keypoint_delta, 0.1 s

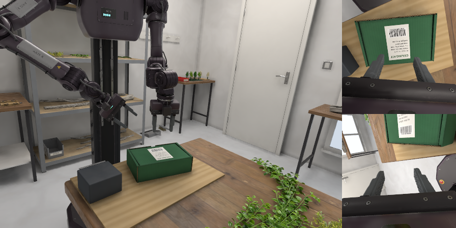R -164 313 910, 70 64 32, -57 77 -30, 60. L -11 315 832, -2 99 11, 96 -1 27, 60. Base. Camera 517, 2 29 96, 100 -7 0

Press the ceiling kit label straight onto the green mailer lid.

done
